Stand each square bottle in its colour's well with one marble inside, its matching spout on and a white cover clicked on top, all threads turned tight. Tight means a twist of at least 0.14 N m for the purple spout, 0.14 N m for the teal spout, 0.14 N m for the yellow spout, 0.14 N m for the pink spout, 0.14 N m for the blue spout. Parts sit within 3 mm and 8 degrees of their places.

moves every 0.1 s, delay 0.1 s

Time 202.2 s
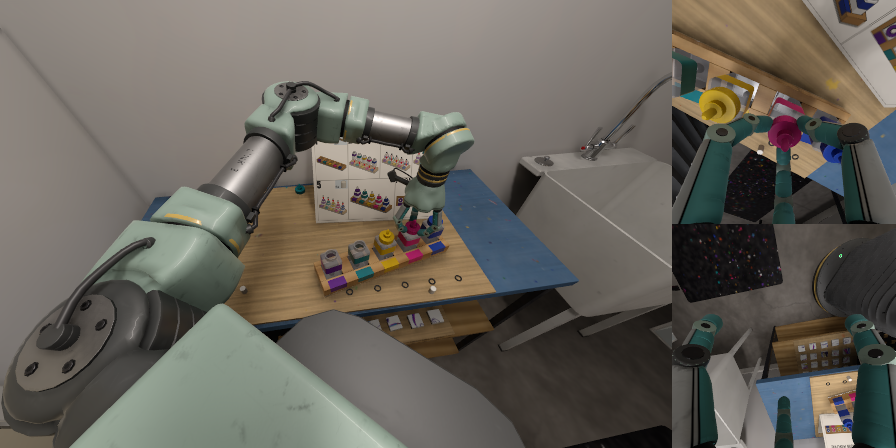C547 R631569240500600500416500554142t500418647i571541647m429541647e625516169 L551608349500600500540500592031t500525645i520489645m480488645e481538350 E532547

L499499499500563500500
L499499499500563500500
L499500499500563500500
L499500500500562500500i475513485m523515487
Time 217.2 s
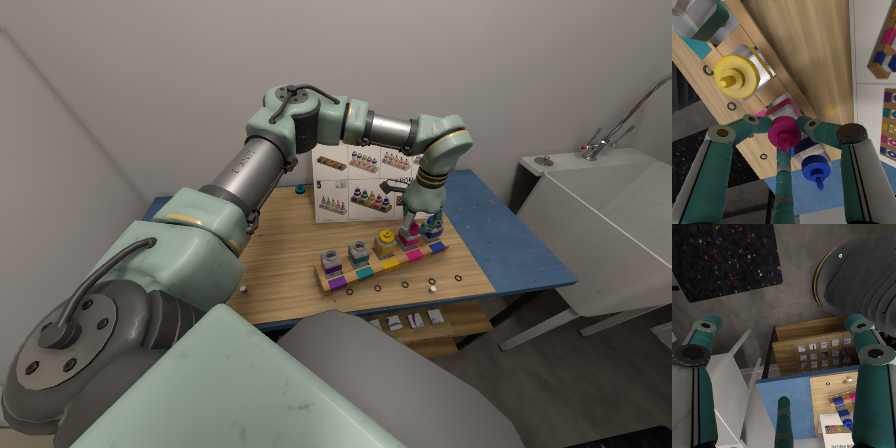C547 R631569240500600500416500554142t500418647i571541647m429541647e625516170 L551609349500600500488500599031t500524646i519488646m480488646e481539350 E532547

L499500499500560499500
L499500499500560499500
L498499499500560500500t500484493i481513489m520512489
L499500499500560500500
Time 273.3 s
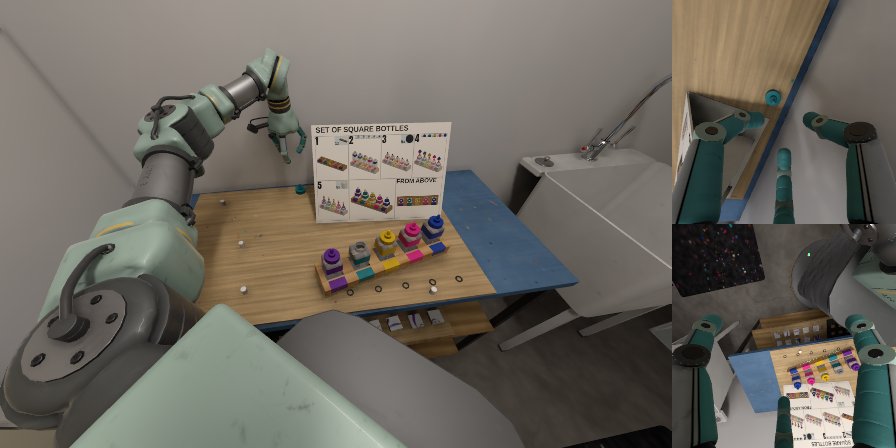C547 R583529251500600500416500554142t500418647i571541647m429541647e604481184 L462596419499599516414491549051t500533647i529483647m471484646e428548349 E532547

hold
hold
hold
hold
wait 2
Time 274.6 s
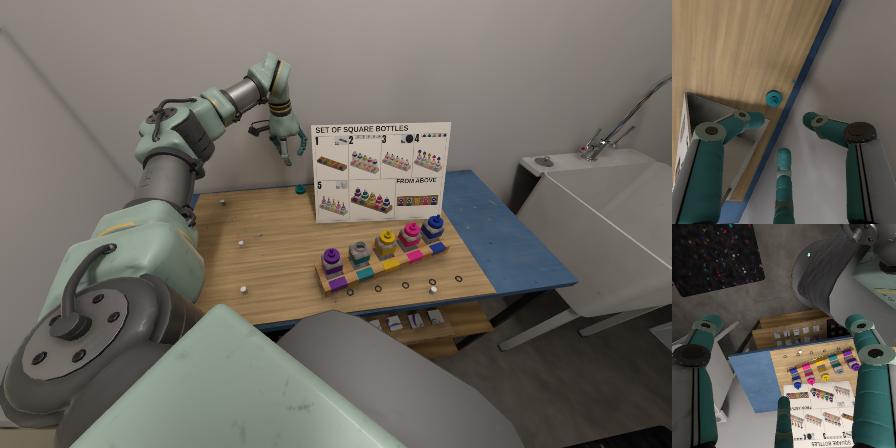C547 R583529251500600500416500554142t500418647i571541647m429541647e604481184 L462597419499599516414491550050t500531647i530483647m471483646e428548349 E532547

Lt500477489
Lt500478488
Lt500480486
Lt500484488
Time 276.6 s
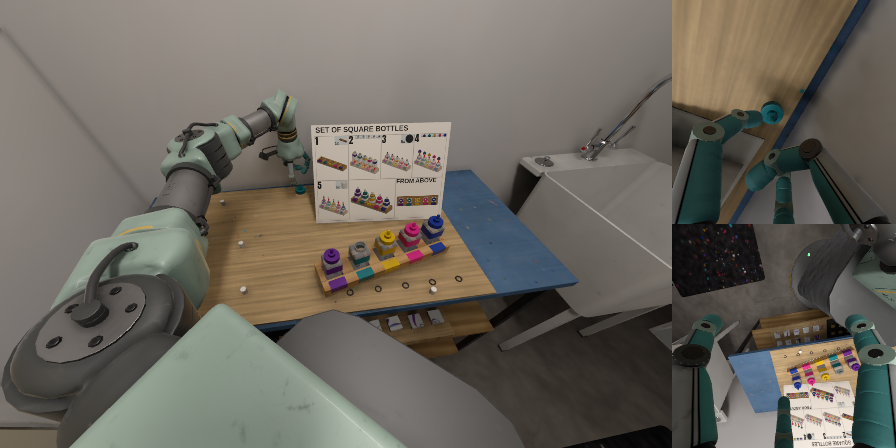C547 R583529251500600500416500554142t500418647i571541647m429541647e604481184 L463621422498599513410493543050t500473599i531482647m469482646e434561350 E532547

Lt500499501
Lt500499502
Lt500499502
Lt500499502
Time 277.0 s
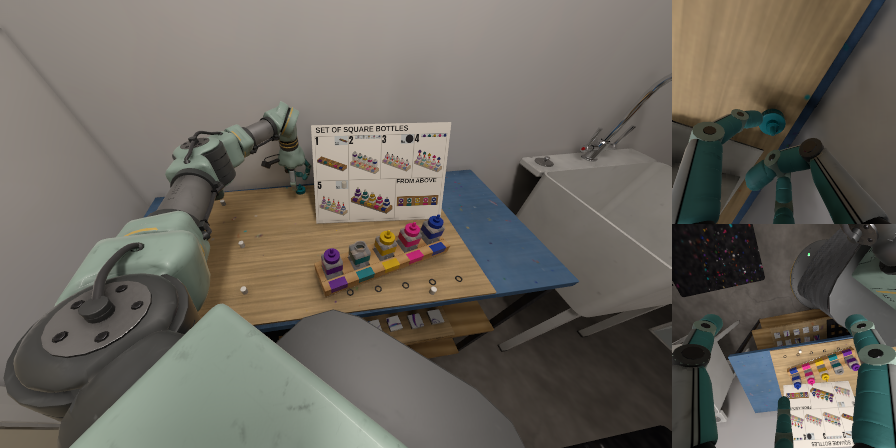C547 R583529251500600500416500554142t500418647i571541647m429541647e604481184 L463625422498599513410493543051t500472602i531482647m469482646e434563350 E532547

Lt500500502
L499500499
L500501499
L500503499
L501505499
L500506499
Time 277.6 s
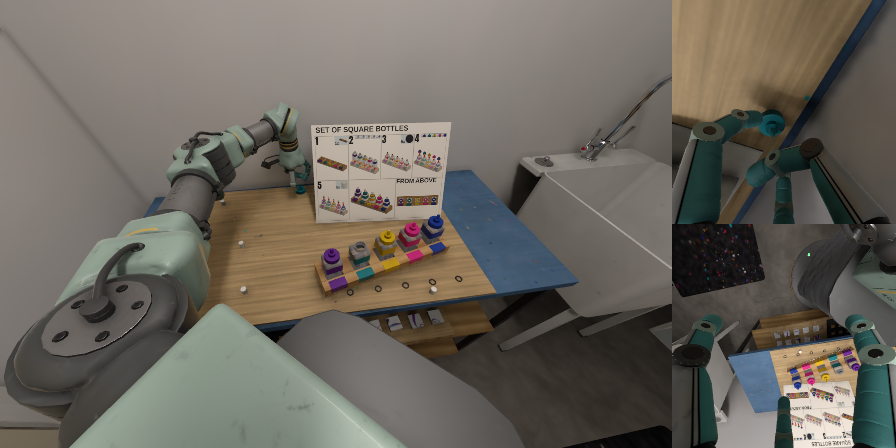C547 R583529251500600500416500554142t500418647i571541647m429541647e604481184 L463625422498599513410493543050t500472603i531482647m469482646e434563350 E532547

L500506499
L500506498
L500506498
L500506498
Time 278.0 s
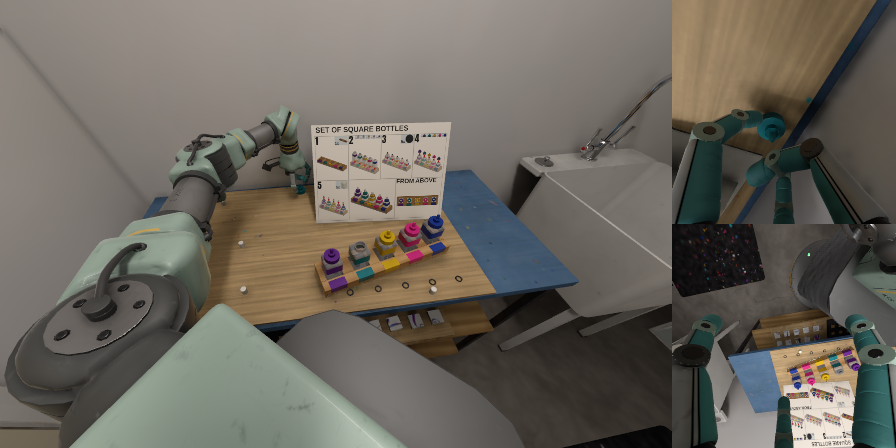C547 R583529251500600500416500554142t500418647i571541647m429541647e604481184 L463628422498599513410493543050t500472603i531482647m469482646e434564350 E532547

L500506499
L500506499
L500506499
L500505498
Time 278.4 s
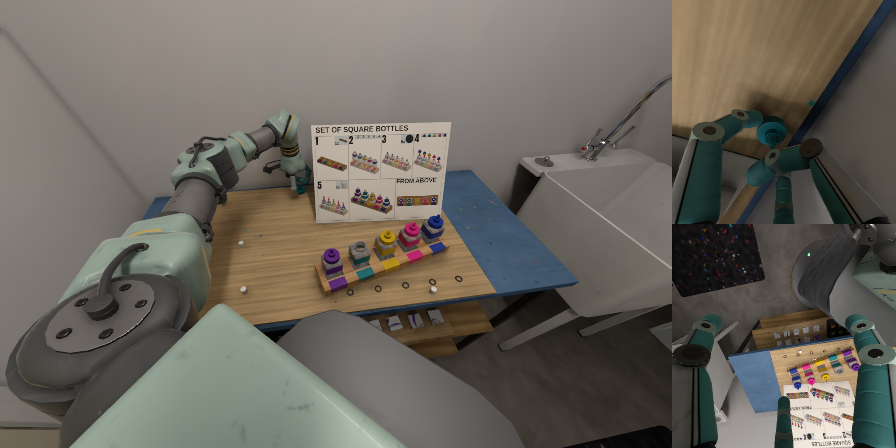C547 R583529251500600500416500554142t500418647i571541647m429541647e604481184 L463631422498599513410493543050t500472603i531482647m469482646e435566350 E532547

L500503498
hold
hold
hold
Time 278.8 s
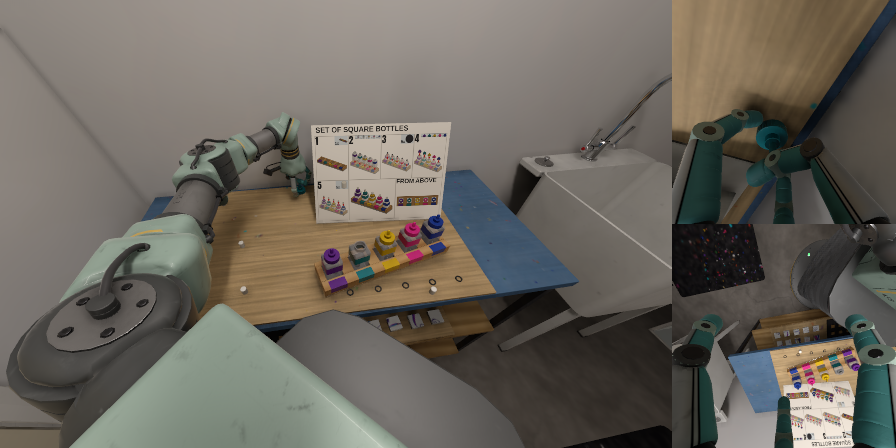C547 R583529251500600500416500554142t500418647i571541647m429541647e604481184 L463632422499599513410493543050t500472603i531482646m469482646e435566350 E532547

Li495503500m508505500
Li493504501
hold
hold
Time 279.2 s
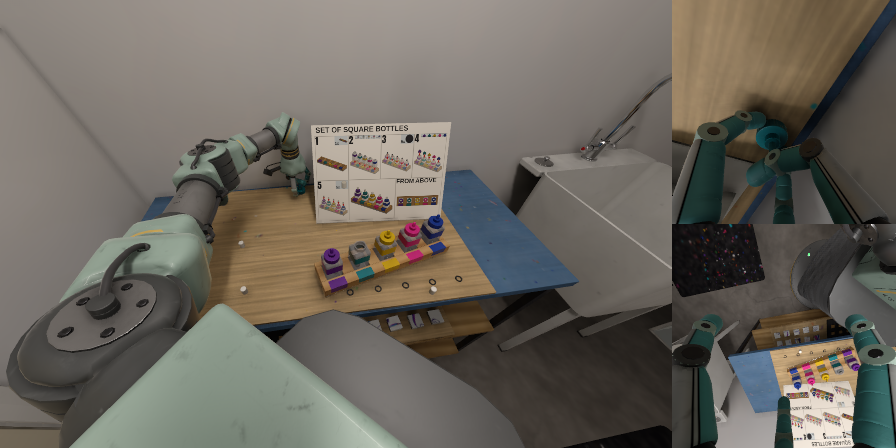C547 R583529251500600500416500554142t500418647i571541647m429541647e604481184 L463632422499599513410493543042t500472603i527485647m475486647e435566350 E532547

Lm503502500
Lm505502500
Lm507502500
Lm508501499
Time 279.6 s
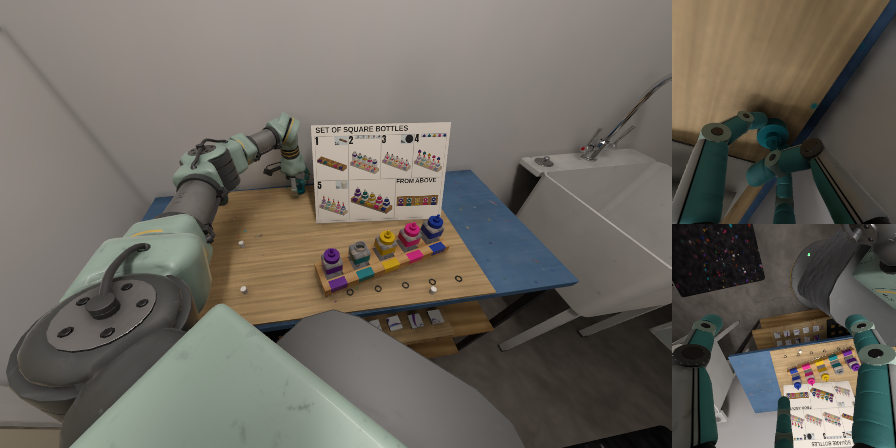C547 R583529251500600500416500554142t500418647i571541647m429541647e604481184 L463632422499599513410493543041t500472603i527485648m476487647e435566350 E532547

Lm508500498
Lm507499497
Lm505497497
Lm503496498
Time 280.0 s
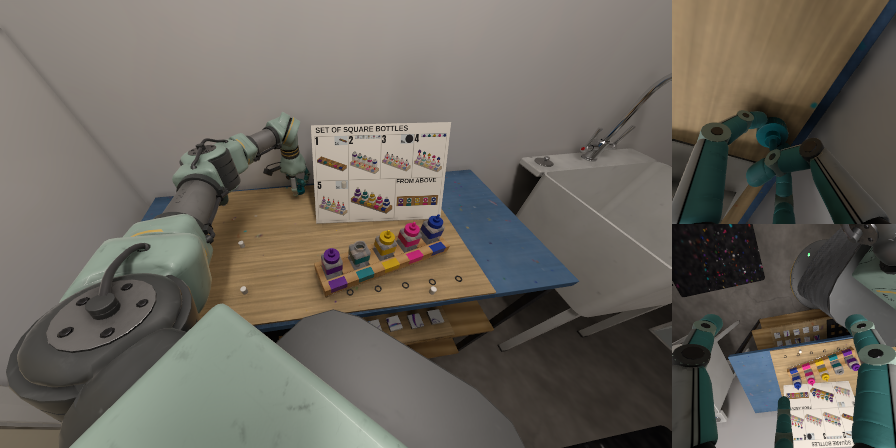C547 R583529251500600500416500554142t500418647i571541647m429541647e604481184 L463632422499599513410493543041t500472603i527485648m478487647e435566350 E532547

Lm503497498
Lm502500498
Lm503503499
L500499499m503506499
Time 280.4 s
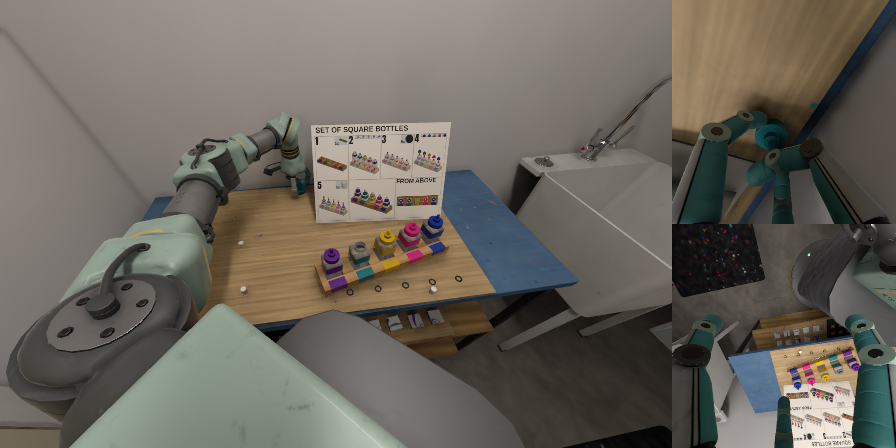C547 R583529251500600500416500554142t500418647i571541647m429541647e604481184 L463632422499599513410493543042t500472603i527485648m477484646e435566350 E532547

L500491499m503508500
L501482499m504508501
L501472498m504504501
L500466497500501499500m505499501
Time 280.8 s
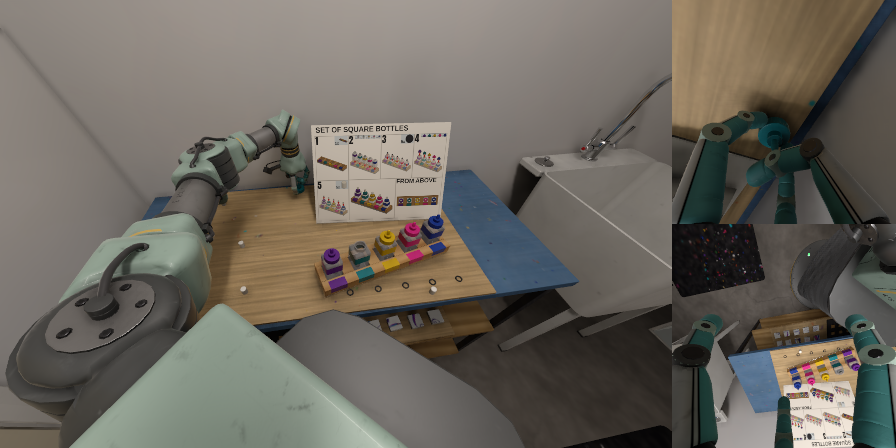C547 R583529251500600500416500554142t500418647i571541647m429541647e604481184 L463629422498599513410493543039t500472603i527485648m477492647e435565350 E532547

L496460487500504497500m505493500
L493455475499506496500m504490498
L491453456499508495500m500488498
L492454440499508495500m499489498
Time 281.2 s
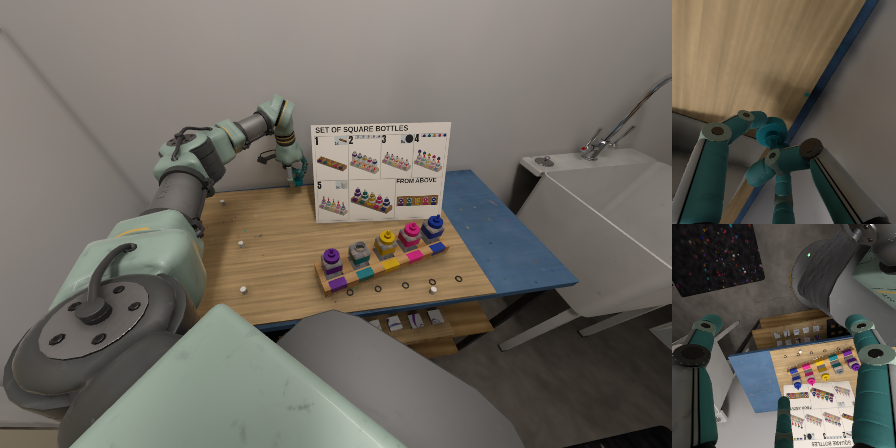C547 R583529251500600500416500554142t500418647i571541647m429541647e604481184 L462618418502599513412495547041t500472603i528486648m477484648e429560349 E532547

L500458428499507495500
L512462422499506496500m501510500
L527467420499505496500i496501500m504514499
L538472422499505497500i496502500m504514499
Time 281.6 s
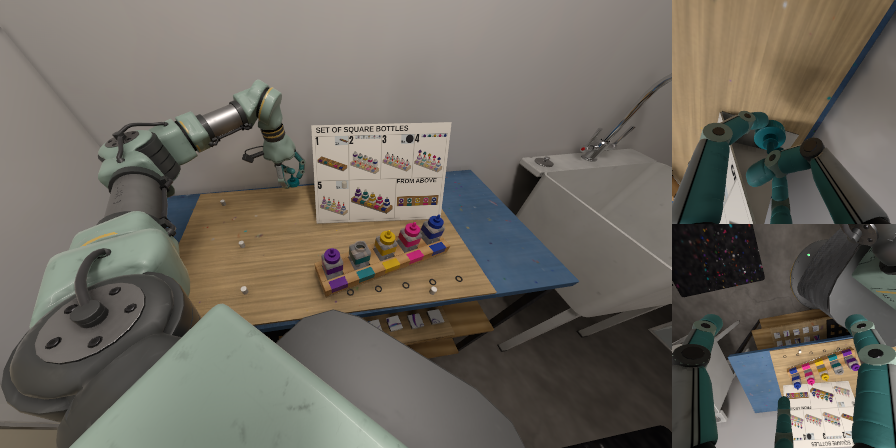C547 R583529251500600500416500554142t500418647i571541647m429541647e605481184 L464604395508599513416500554042t500472603i526486648m475485647e409555340 E532547

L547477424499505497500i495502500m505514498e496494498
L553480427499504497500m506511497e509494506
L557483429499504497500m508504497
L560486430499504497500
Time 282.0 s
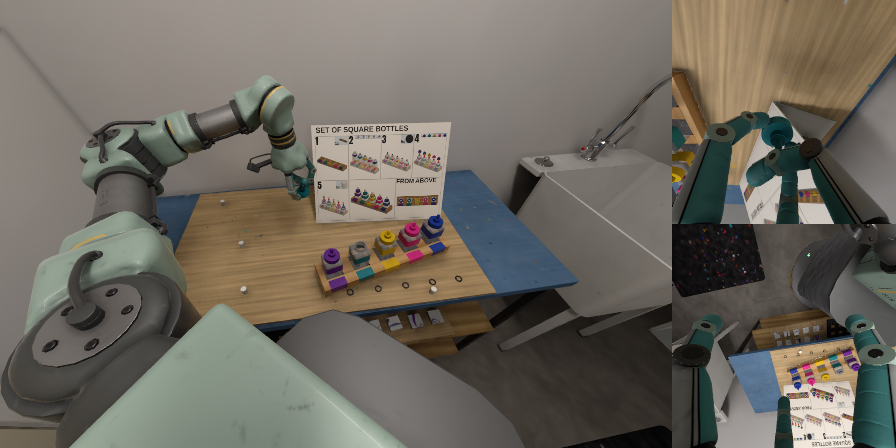C547 R583529251500600500416500554142t500418647i571541647m429541647e604481184 L477598375511599513418502557037t500472603i525487649m476498646e407553339 E532547

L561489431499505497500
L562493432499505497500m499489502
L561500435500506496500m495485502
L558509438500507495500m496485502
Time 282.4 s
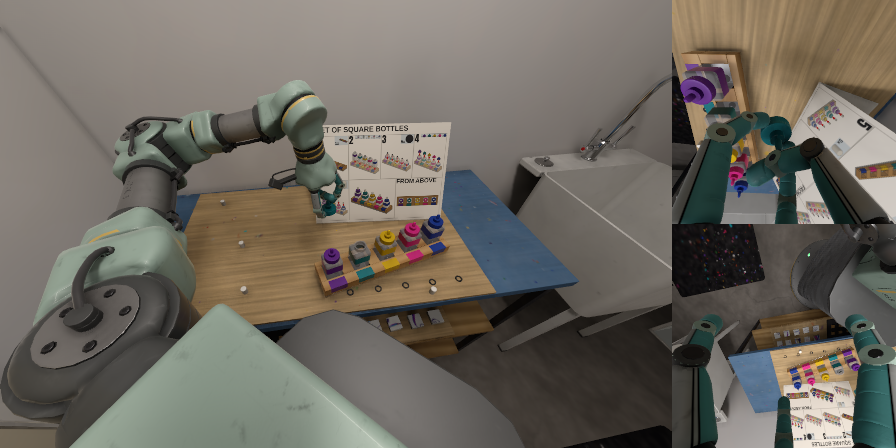C547 R583529251500600500416500554142t500418647i571541647m429541647e604481185 L498595352515598512421505561038t500472603i524488649m477488647e422553347 E532547

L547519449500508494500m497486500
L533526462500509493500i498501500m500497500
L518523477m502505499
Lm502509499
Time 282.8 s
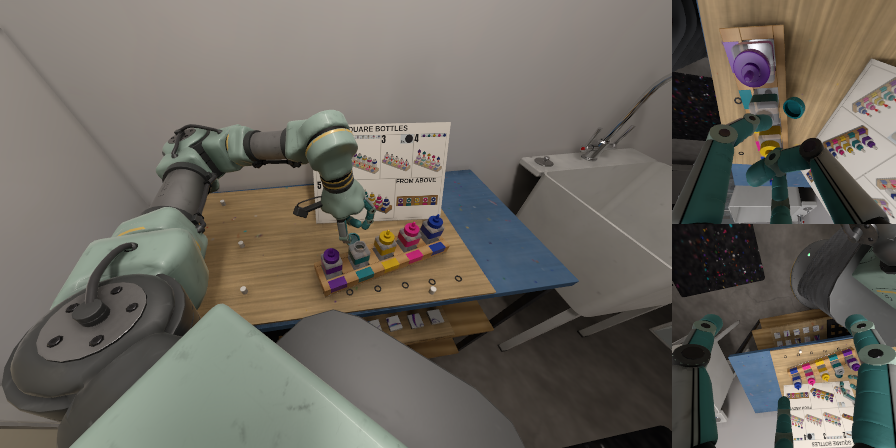C547 R583530251500600500416500554142t500418647i571541647m429541647e604481184 L510601339521597511427508567041t500472603i521488648m474478647e431558350 E532547

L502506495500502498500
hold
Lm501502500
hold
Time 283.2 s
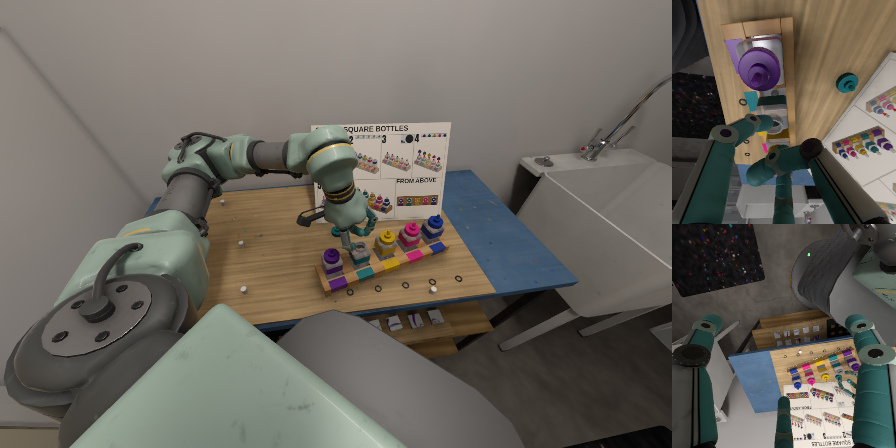C547 R583529251500600500416500554142t500418647i571541647m429541647e604481184 L512604338523597510429510569036t500472603i520489648m476486646e432562350 E532547

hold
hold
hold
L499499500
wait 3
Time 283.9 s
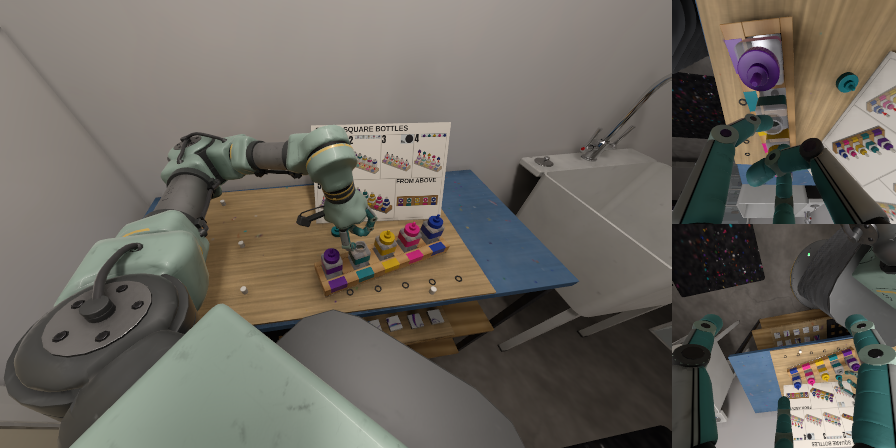C547 R583529251500600500416500554142t500418647i571541647m429541647e604481184 L512604338523597510429510569036t500472603i520489648m477487646e432562350 E532547

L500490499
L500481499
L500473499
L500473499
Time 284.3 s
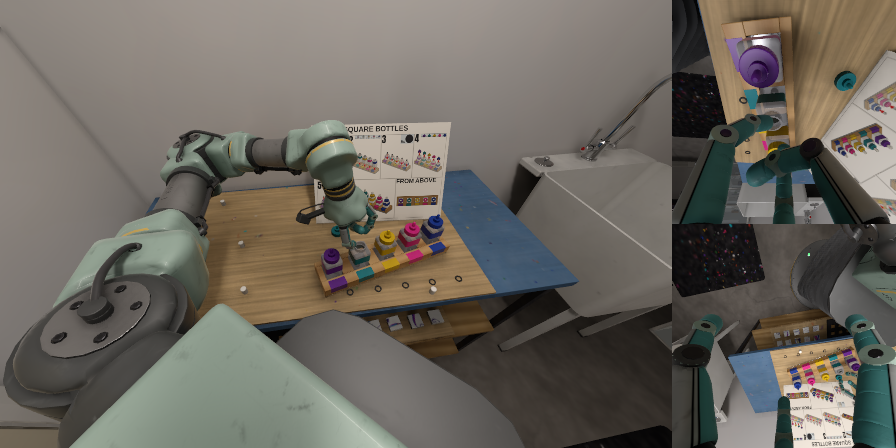C547 R583529251500600500416500554142t500418647i571541647m429541647e604481184 L512600338523597510429510569036t500472603i520489648m477487646e433559350 E532547

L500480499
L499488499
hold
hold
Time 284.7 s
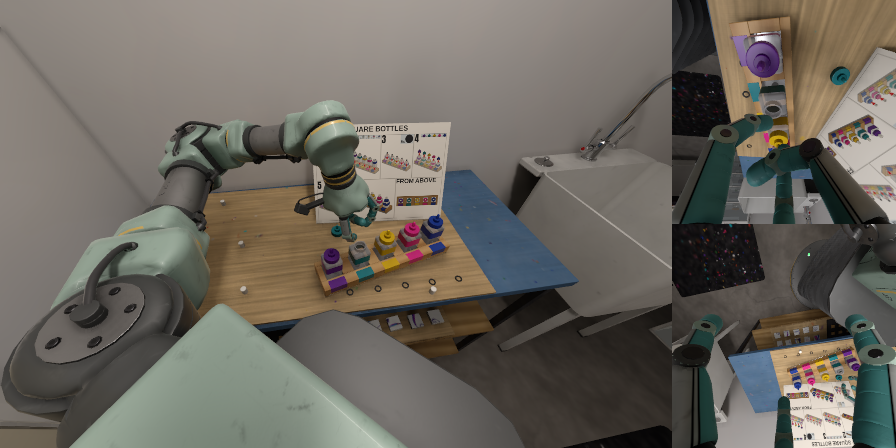C547 R583530251500600500416500554142t500418647i571541647m429541647e604481184 L512595338523597510429510569036t500472603i520489648m477487646e433557351 E532547

hold
hold
Lt500512520i497501498m506503500
Lt500547542i500500498m503502500
Lt500543537
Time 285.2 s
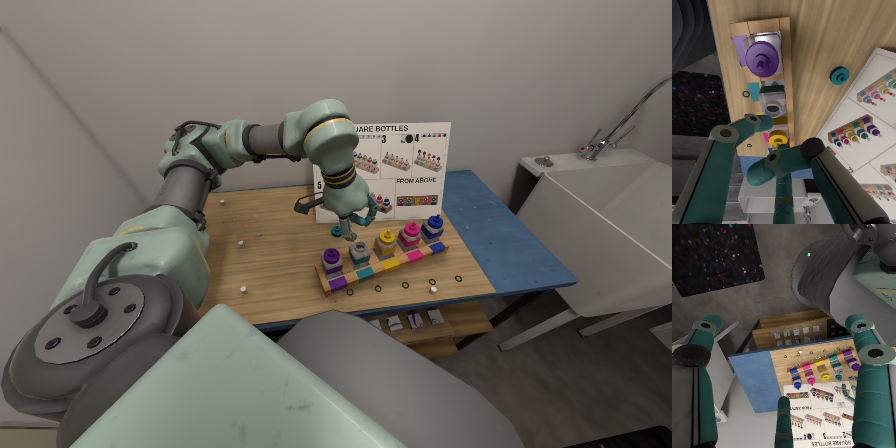C547 R583529251500600500416500554142t500418647i571541647m429541647e604481184 L512595338523597510429510569033t500474607i520489648m478487647e433557351 E532547

Lt500534522
Lt500516507
hold
hold
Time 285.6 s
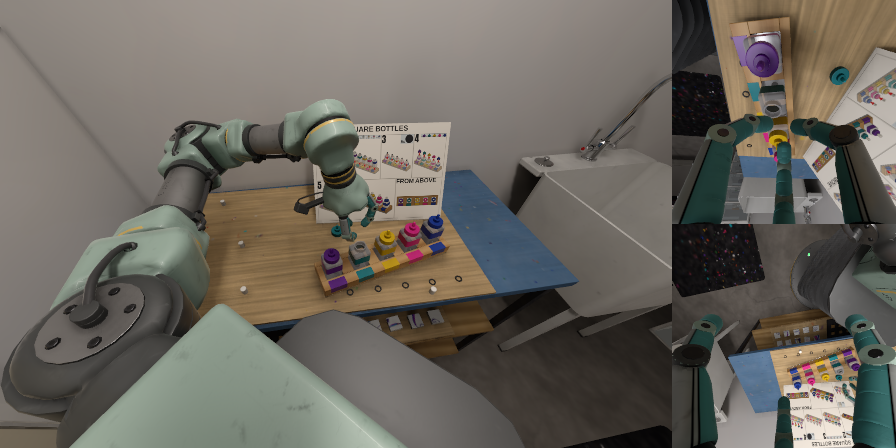C547 R583529251500600500416500554142t500418647i571541647m429541647e604481184 L512595338523597510429510569028t500520646i520489646m480489646e433557351 E532547

hold
hold
hold
L500489500499499501500t500504500i503498500m497498500
L499480503498497503500t500511500i509495500m491494500
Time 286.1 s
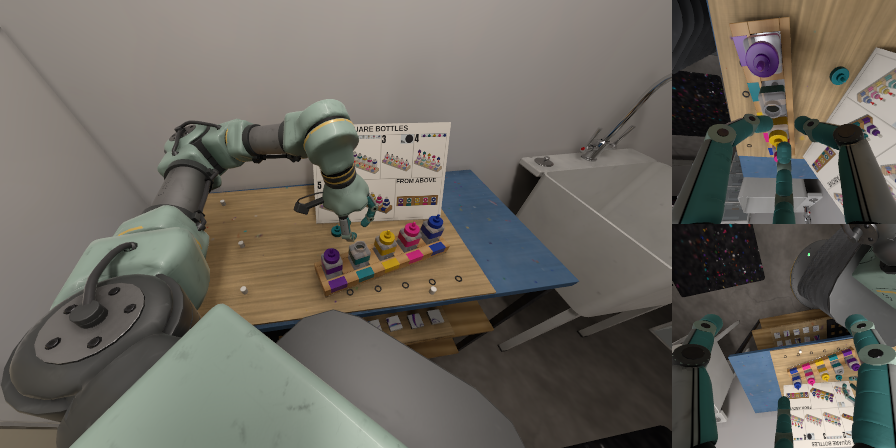C547 R583529251500600500416500554142t500418647i571541647m429541647e604481184 L512595338523597510429510569030t500523647i520489646m480489646e433557351 E532547

L495477517496495506500
L490483533495492508500
L485504547494491509500
L482525554495491509500
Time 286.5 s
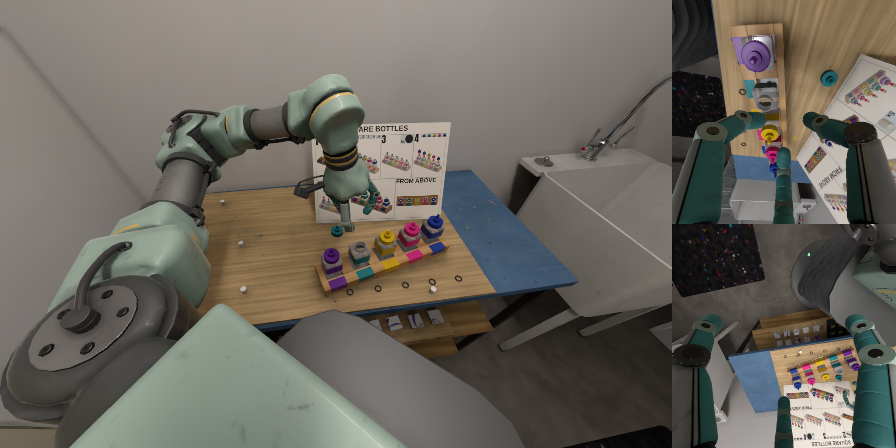C547 R583530251500600500416500554142t500418647i571541647m429541647e604481185 L510590344517598507424508565050t500533647i528484646m472483647e434552351 E532547

L482545554496492508500
L483557550497493507500
L485563542497494507500
L488564535498494507500
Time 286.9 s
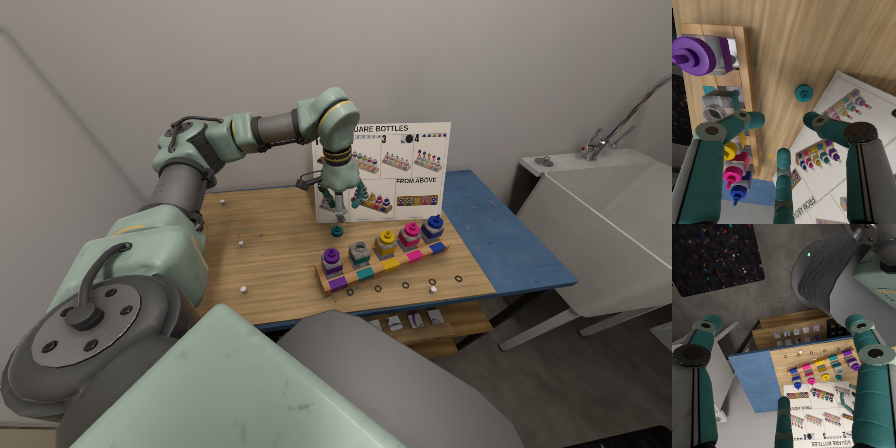C547 R583529251500600500416500554142t500418647i571541647m429541647e604481184 L504605362507600502418505557051t500534647i529484646m471483647e431557350 E532547

L491557524498494507500
L495547514498494506500
L497530506
L499516502
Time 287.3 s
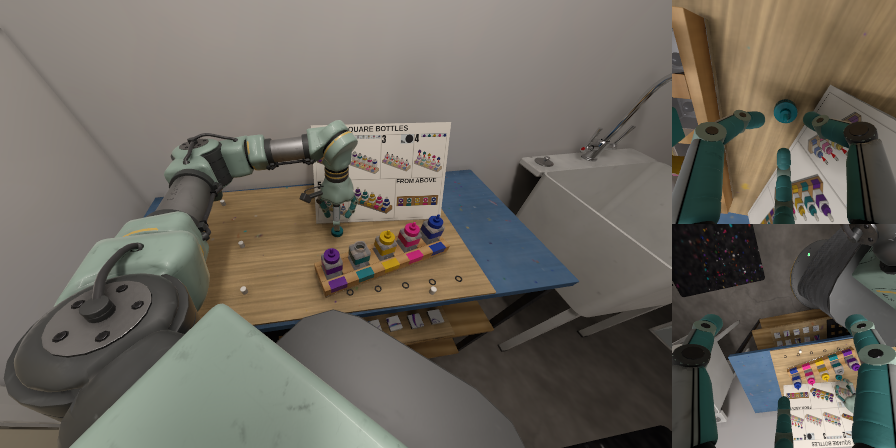C547 R583529251500600500416500554142t500418647i571541647m429541647e604481184 L502622368500600500415500552051t500534647i529484646m471483647e434564350 E532547

hold
hold
hold
hold
L500506498
